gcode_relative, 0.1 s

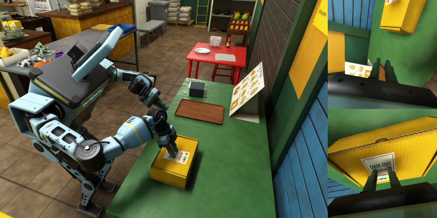R 659 -111 97, 43 -5 -90, 8 100 -2, 30. L 544 137 168, 86 -7 -50, -50 4 -86, 14. Base. Camera 789 -763 810, -22 79 -57, 96 28 1

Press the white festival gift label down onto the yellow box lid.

T1 G91 G1 X-1.7 Y0.2 Z3.4 A0.0 B0.0 C0.0 S30.2
